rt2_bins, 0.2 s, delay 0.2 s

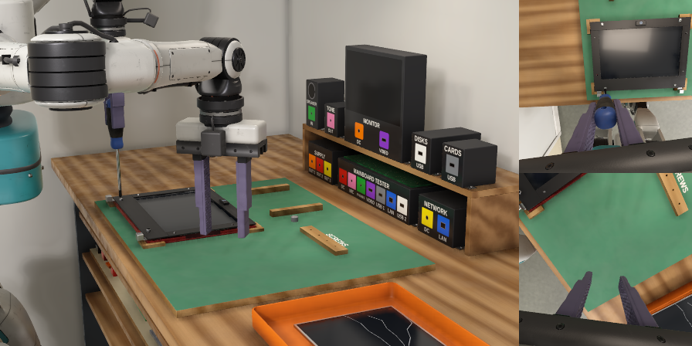R 395 -332 98, 0 0 -100, 82 -57 0, 50. L 288 115 192, 0 0 -100, 19 -98 0, 31. Base. Camera 112 -1463 489, 28 93 -25, 96 -29 -2

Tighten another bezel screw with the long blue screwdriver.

0 128 128 128 128 128 128 156 128 128 123 128 128 109 254 128 128 128
